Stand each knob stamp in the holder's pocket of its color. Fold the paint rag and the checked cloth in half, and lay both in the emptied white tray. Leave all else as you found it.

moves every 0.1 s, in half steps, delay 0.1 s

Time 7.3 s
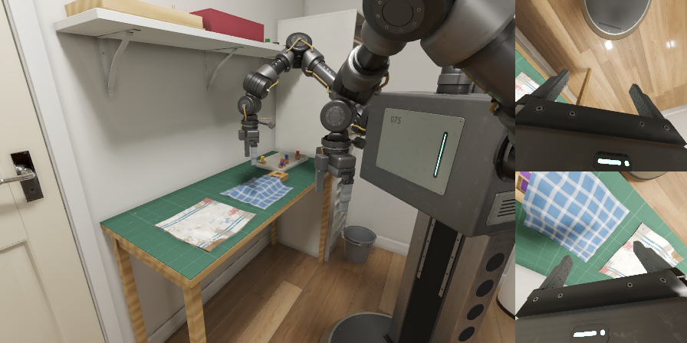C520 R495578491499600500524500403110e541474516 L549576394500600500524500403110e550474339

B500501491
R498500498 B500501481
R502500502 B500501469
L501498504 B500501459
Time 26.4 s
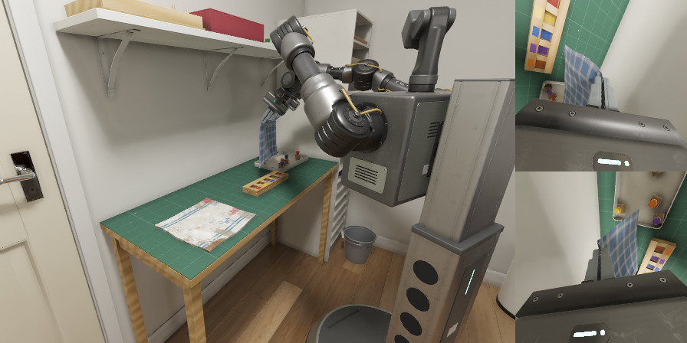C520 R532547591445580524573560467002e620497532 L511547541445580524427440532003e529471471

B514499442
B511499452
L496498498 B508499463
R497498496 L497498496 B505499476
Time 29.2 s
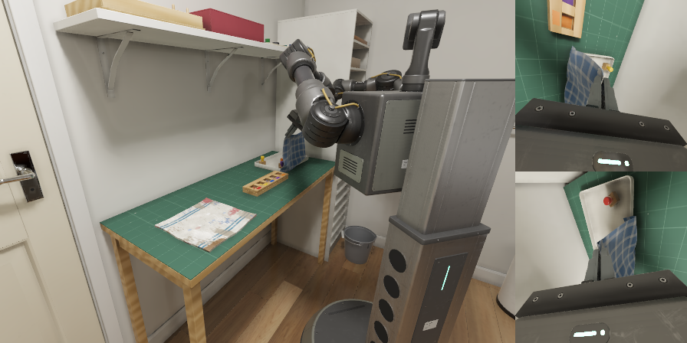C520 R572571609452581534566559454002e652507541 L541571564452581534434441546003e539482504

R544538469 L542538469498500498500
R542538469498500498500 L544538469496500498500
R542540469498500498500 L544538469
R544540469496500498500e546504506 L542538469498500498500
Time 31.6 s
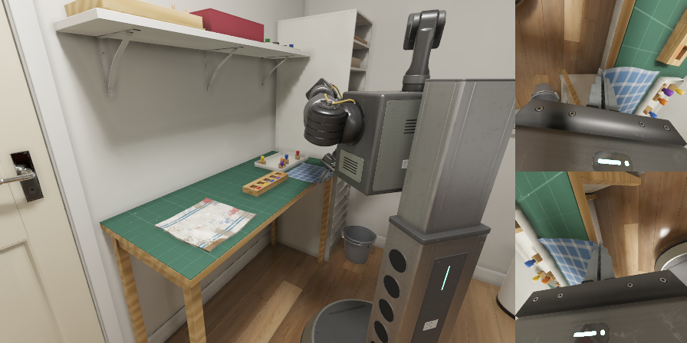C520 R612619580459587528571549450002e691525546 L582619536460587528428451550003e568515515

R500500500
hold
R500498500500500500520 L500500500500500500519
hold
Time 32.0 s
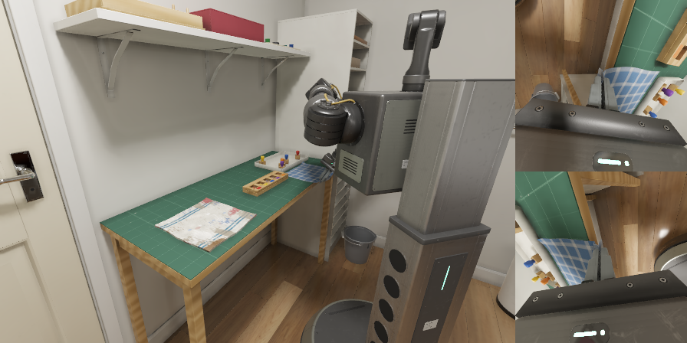C520 R612619581460587528572549450002e691525546 L581619536460587528428451550003e568515515

hold
hold
R500498500 L500496498
R500484500 L500482498
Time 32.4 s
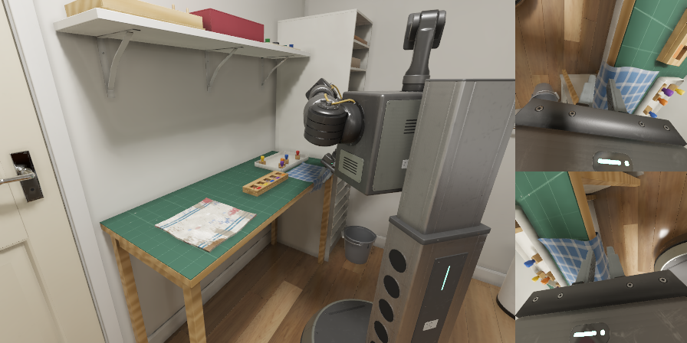C520 R612619581460587528572549450022e691525546 L581619536460587528428451550022e568515515

R500468500 L500466500e499468494
R498454498 L500454500e495456491
R498446498 L500448500
R500436500e505452493 L500438500
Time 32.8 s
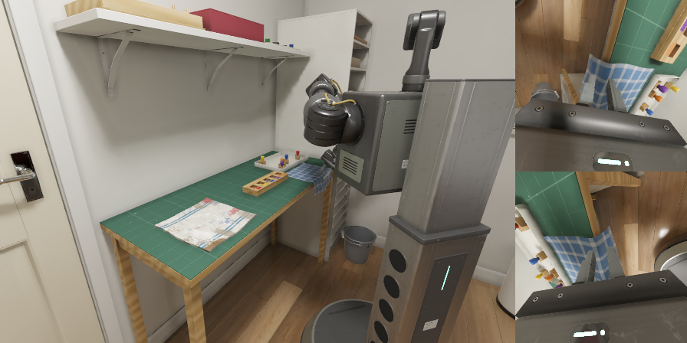C520 R612614580460587528572549450022e692521546 L582613536460587528428451550022e567510514

R500434498498502500523 L496436499498502498500
R505454480495514495500 L482452500497514496500
R507480461493528491500 L466480500493526491500
R508494453491534489500 L458494501491534489500
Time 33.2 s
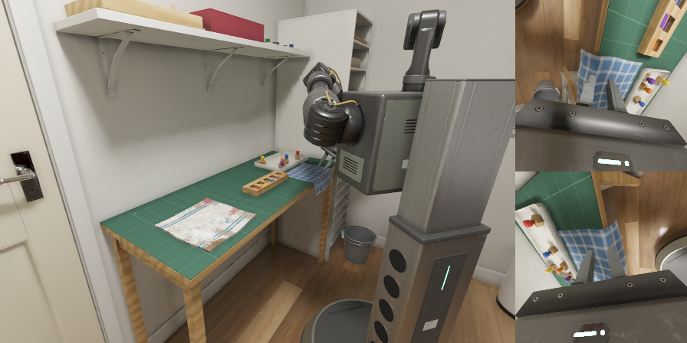C520 R613602579462588528570547447032e692512544 L580602536462588529430453553022e562500512

R508494453489534489500 L456496500489534489500
R512494451487534488500 L458494499489536491500
R513494449489534491500e458472497 L458492497489536491500
R513494449489536491500 L458492497487534492500
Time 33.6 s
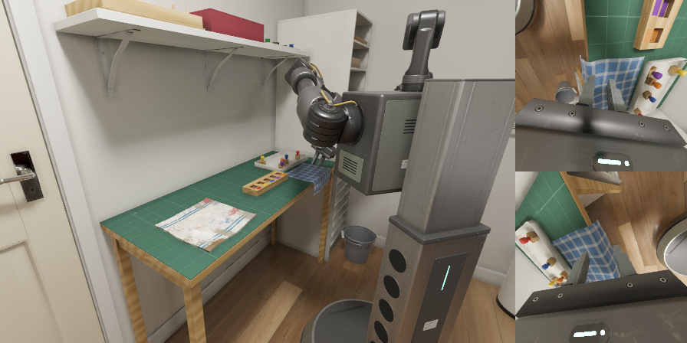C520 R615600569476592529558538428045e686507544 L572600536476593530442462572022e543496511

R511494449487536492500 L456494496487534492500e414488479
R509492449487534492500 L456494498487534492500
R511494449485534492500 L458494499487534494500
R508494451487532494500 L460494497486532496500
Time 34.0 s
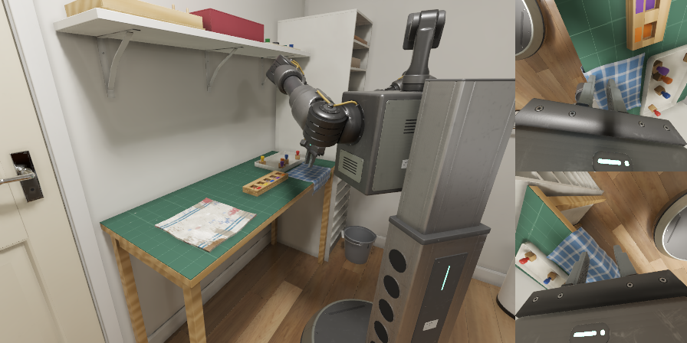C520 R617599558488596526540529413045e679502543 L563599536489596526460472587022e524494507

R508494457488528496500 L464494495488528496500
R505496474492518499500 L478496497494518497500
hold
hold
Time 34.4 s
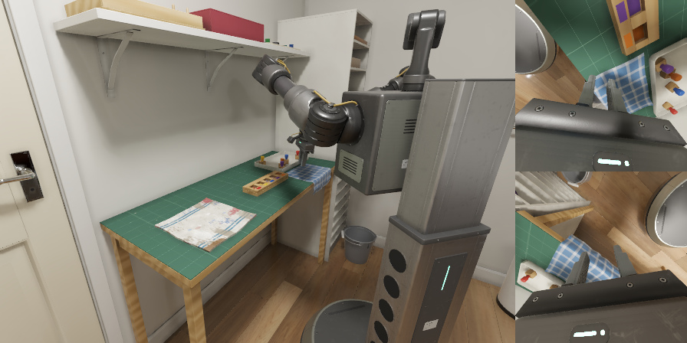C520 R619598550495598520523521405045e675501543 L556598535496598520477480595022e512494503

R502502500
hold
hold
B500500501
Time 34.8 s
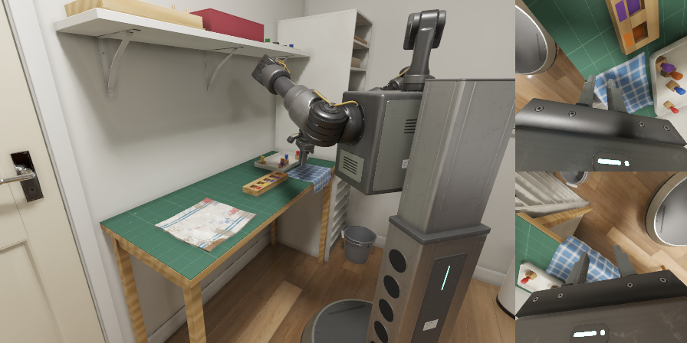C520 R619598550495598519522520405045e675501543 L556598535496598520478480595022e512494503

B500500507
B501500517
B502500528
R494498499 L496500499 B502500538
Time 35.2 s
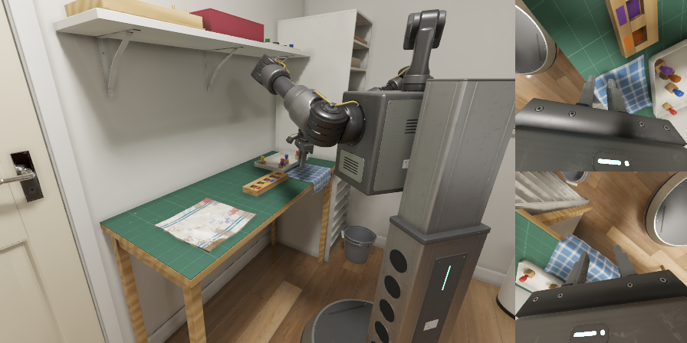C520 R617598550494598519524520405045e673501544 L554598534495598520476480595022e511494501

B502500547
L496500498 B503500555
B503500563
R498500500 B503500569
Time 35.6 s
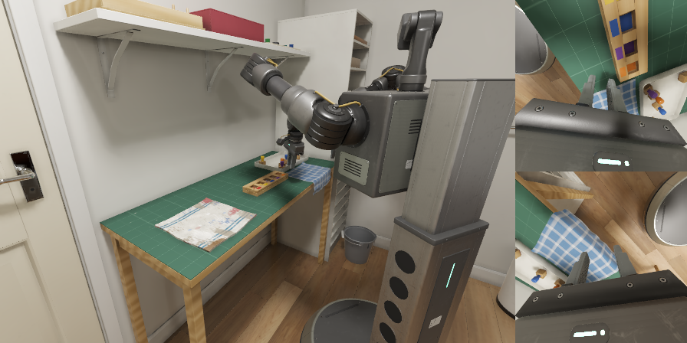C520 R599598550492598518537520409045e655501551 L539598526493598519463480591022e501494487

B504500575
B504500578
B504500582
B504500583
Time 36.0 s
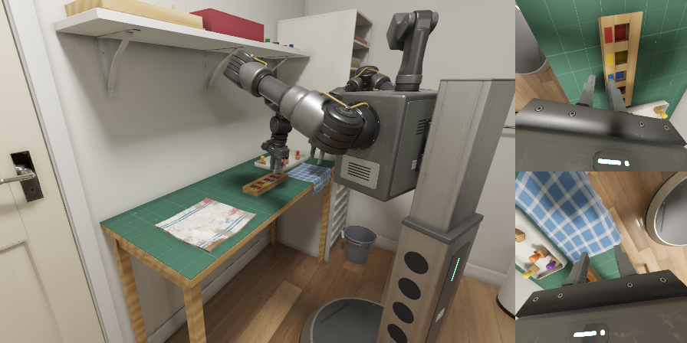C520 R571598545488598516555520419045e626501558 L517598508489598517445480581022e488494462

L500498498 B505500582
B504500582
B504500580
B504500576
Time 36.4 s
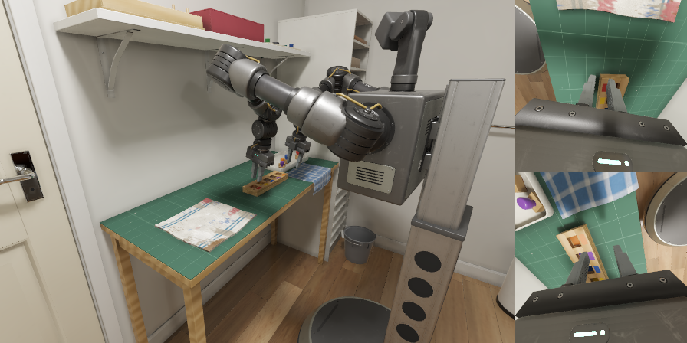C520 R541598532485598513573520435045e592501558 L498598483485598514427480565022e482494432

B504500572
B503500564
B503500559
L502500502 B503500551
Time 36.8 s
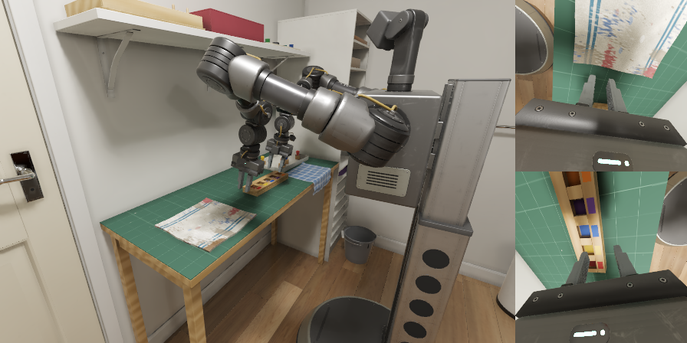C520 R519598515483598510585520452045e563501552 L487598458483598511415480548022e482494405

R502500500 B503500542
B502500531
R502500502 B501500522
L502498502 B500500512
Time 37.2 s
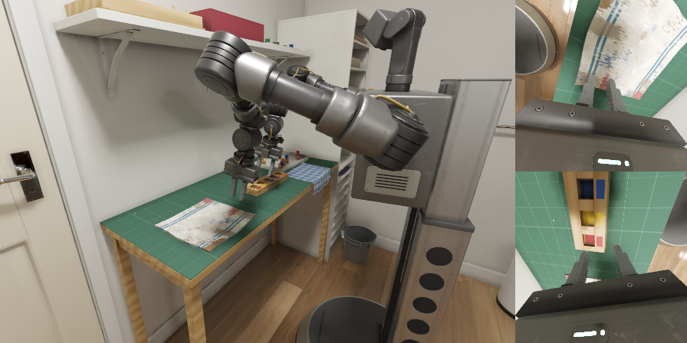C520 R507598503481598507591520463045e546501545 L483598443482598508409480537022e485494389

R504498502 L502498502
hold
R500500502
hold
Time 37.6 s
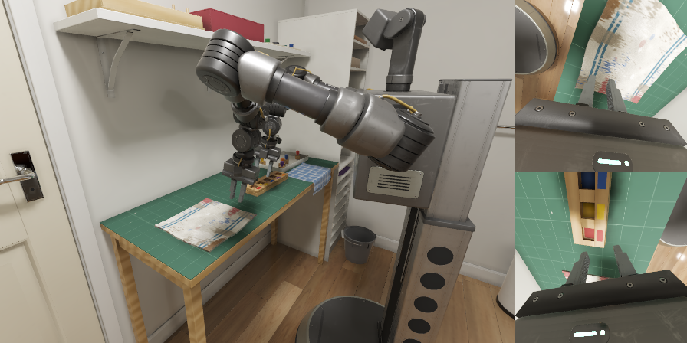C520 R506598501481598507592520465045e544501543 L483598440481598508408480535022e486494386

L500500500
hold
hold
R501502526496506499500
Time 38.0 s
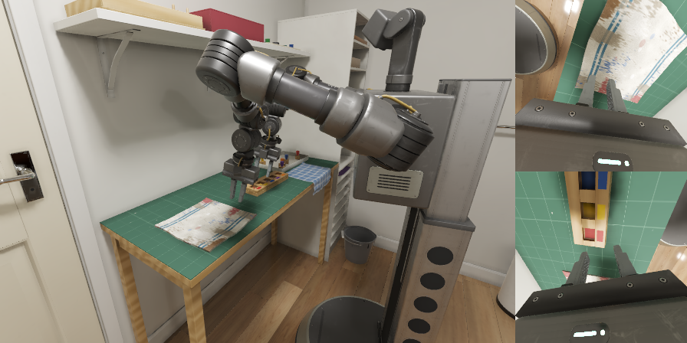C520 R506598501481598507592520465045e544501544 L483598440481598508409480535022e485494386

R501504553492514499500
R503506583490522501500
R505506600488526502500
R504506607486530502500e574520582
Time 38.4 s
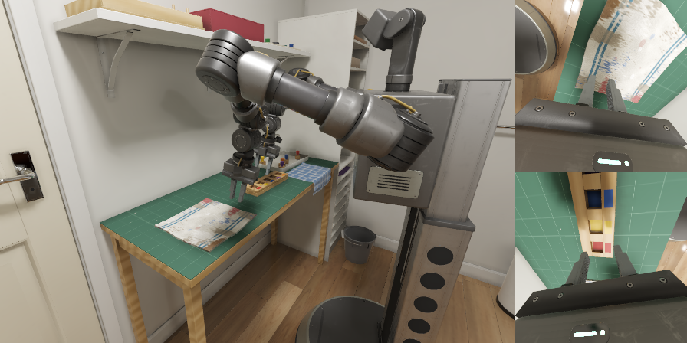C520 R506599513482598503587518454045e550503552 L483598440481598508409480535022e485494386

R504506609484530502500e577520575
R502506607486530502500e576522566
R502508607485530504500e577522560
R502508607487530506500
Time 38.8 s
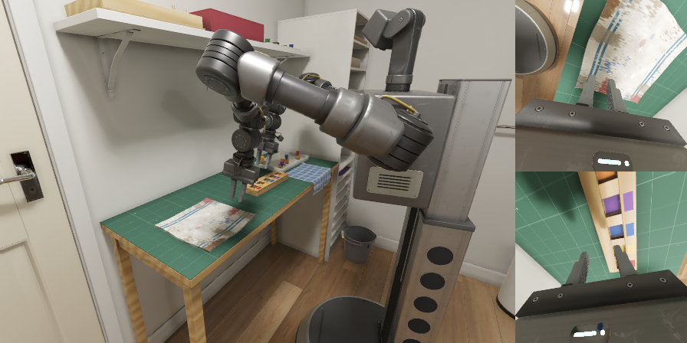C520 R507600536480598497574513434045e566508568 L483598440481598508409480535022e485494386

R502506609487530506500
R502506609487530506500
R500504609487530508500
R500506611489530509500
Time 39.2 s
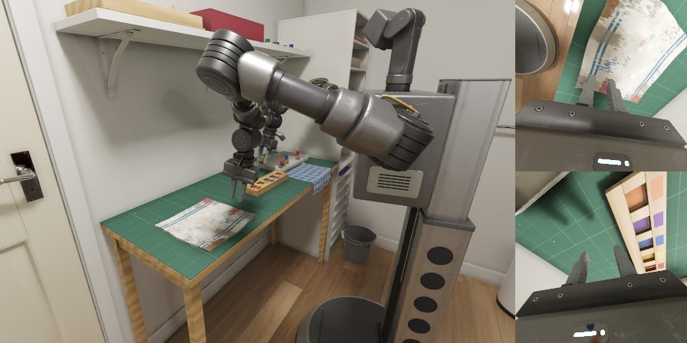C520 R507601559474596492558509419045e580513578 L483598440481598508409480535022e485494386

R502506609489530509500e544518520
R500504611489532511500
R500504611491532511500
R500506609491532511500
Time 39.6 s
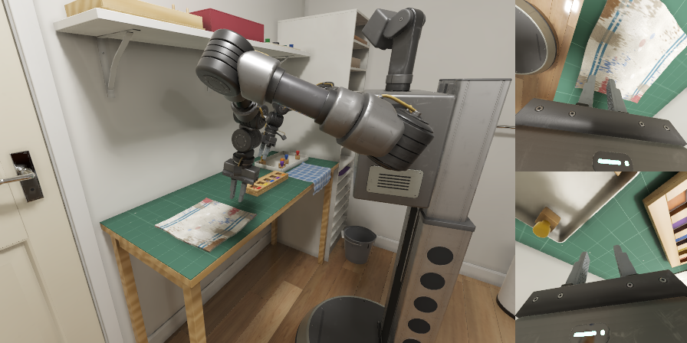C520 R508603582466593490538504408045e589517582 L483598440481598508409480535022e485494386

R499506603491530511500
R499504585493524509500
R500502564497518508500
R500500534499510504500
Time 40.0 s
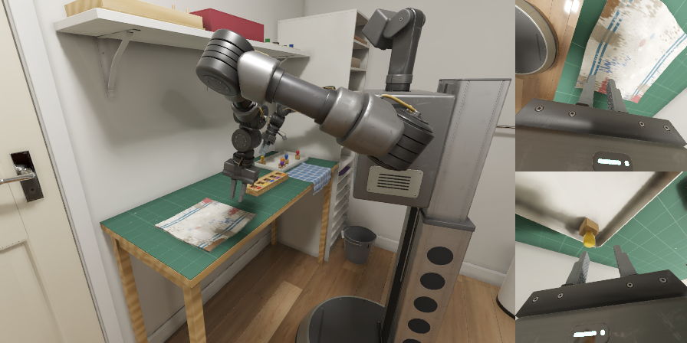C520 R508604601458590491520500402045e593523584 L483598441481598508409480535022e485494386

hold
hold
hold
hold
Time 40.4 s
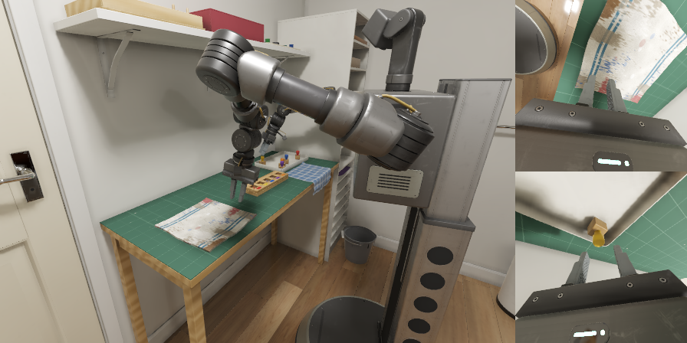C520 R508604604457590493517500401045e593523584 L483598440481598508409480535022e485494386

hold
R500518500500502500500
R500538502
R500548502500504500500e494520501
R500542502e494514499
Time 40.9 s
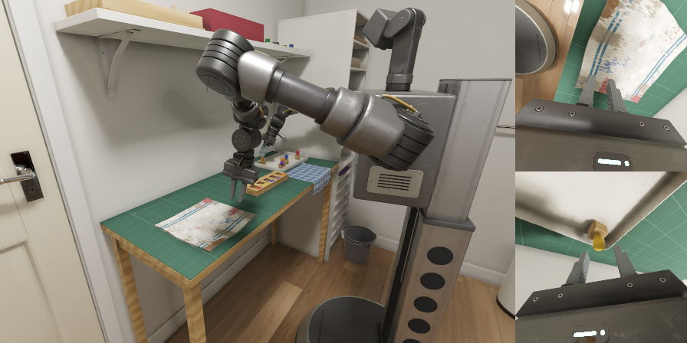C520 R508607604457590493516500401045e592526584 L483598440481598508409480535022e485494386

R500524500
hold
R500498498
R502500498500500500460
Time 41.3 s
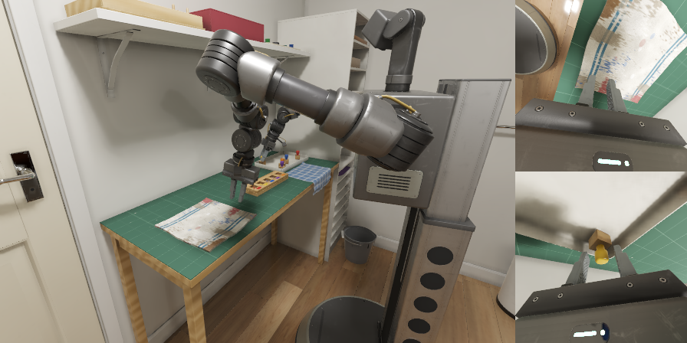C520 R507613605457590494515500401045e591528584 L483598440481598508409480535022e485494386

R500500500500500500460
R500500500500500500460
R500500500500500500470
hold
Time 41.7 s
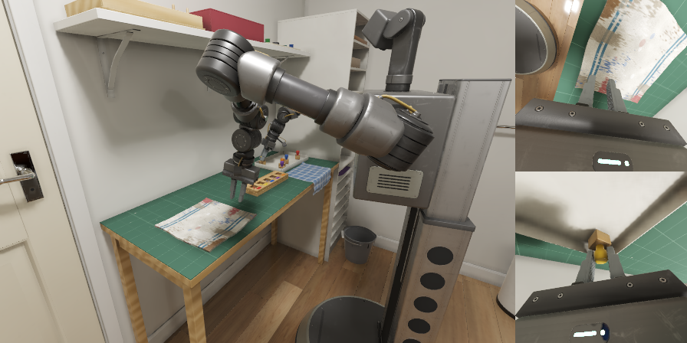C520 R508613605456590494515500401021e591528584 L483598440481598508409480535022e485494386

hold
R500496500
R500474498
R499450492
R497442459
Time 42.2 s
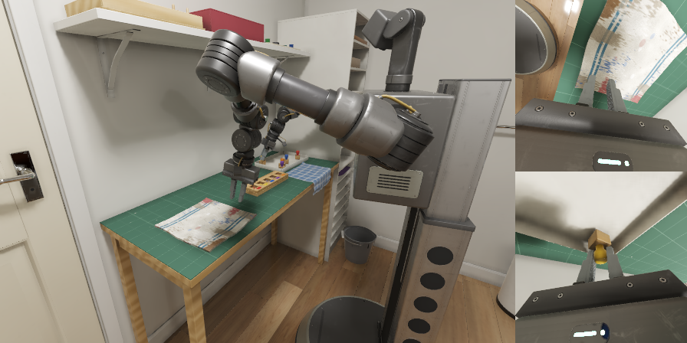C520 R508612605457590494515500401020e592527584 L483598441481598508408480535022e485494386

R498452423
R497474399500498500500
R494490390e508490501
R493500386e492490497
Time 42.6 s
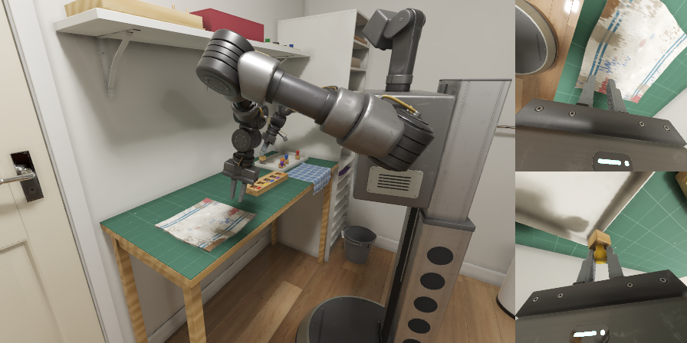C520 R507602591456590494515501401020e596522585 L483598440481598508409480535022e485494386

R495500386498498500500
R495500384
R495500384
R495500384500498500500
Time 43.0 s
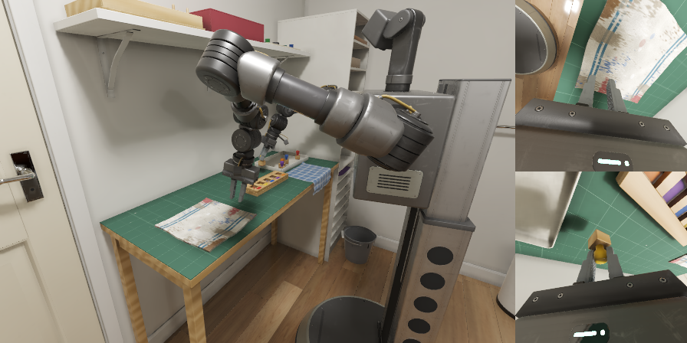C520 R506602568456590493516500401020e594521584 L483598440481598508408480535022e485494386

R495500386e448490481
R495500386e441484476
R495498386
R497500387500498500500
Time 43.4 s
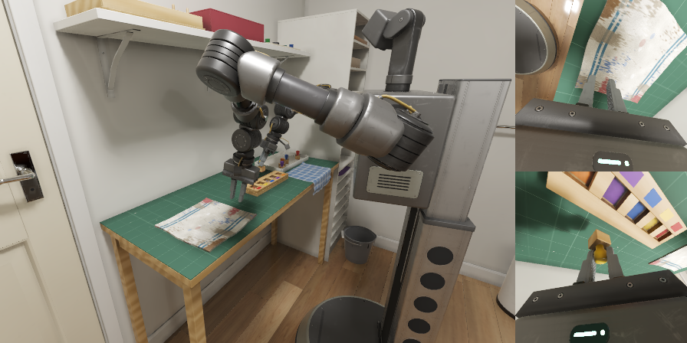C520 R504602544456590493516500401020e583519581 L483598440481598508409480535022e485494386

R496502393
R497506415498498498500
R496510439
R498508469500498500500e474496483
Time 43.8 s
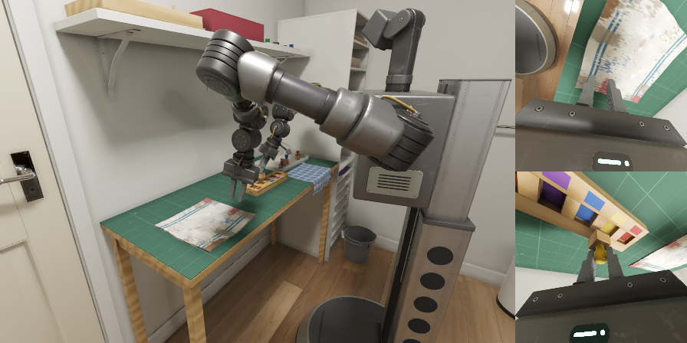C520 R504603522457590492517500402020e569518573 L483598440481598508409480535022e486494386

R501504490
hold
hold
R498506502500502500500
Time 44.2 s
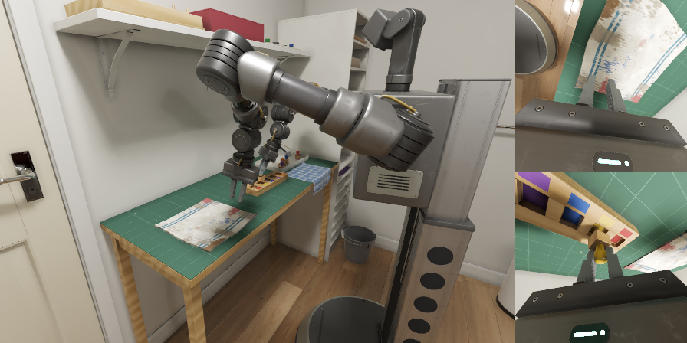C520 R503604518457590492518500402020e566518571 L483598440481598508409480535022e485494386

R498514502500504500500
R498520502500504500500
R500520500
R500520500
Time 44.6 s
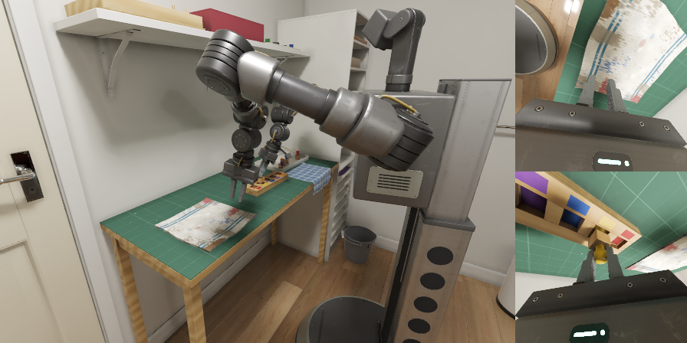C520 R503606519457590493516500401020e565520571 L483598440481598508409480535022e485494386

R502520500
hold
R500504500
hold
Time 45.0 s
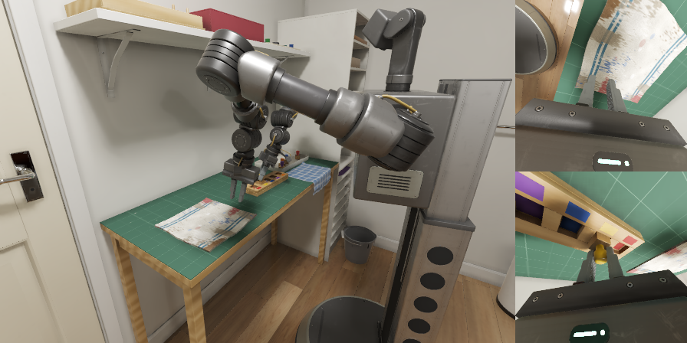C520 R503610519456590493516500401020e565523571 L483598440481598508409480535022e485494386

hold
R500502500500500500525
hold
hold
hold
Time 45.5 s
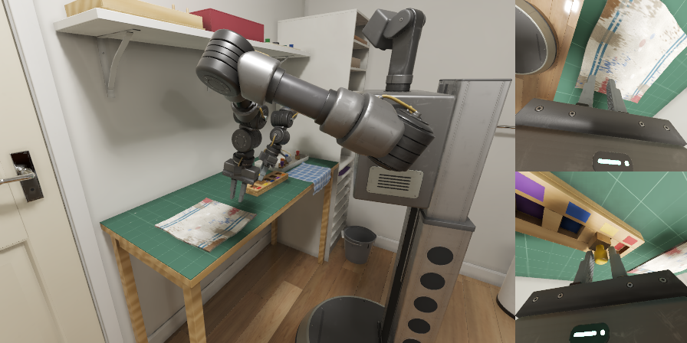C520 R503610519457590493516500401034e564523571 L483598440481598508409480535022e485494386

hold
hold
R500486500
R500464500500496500500
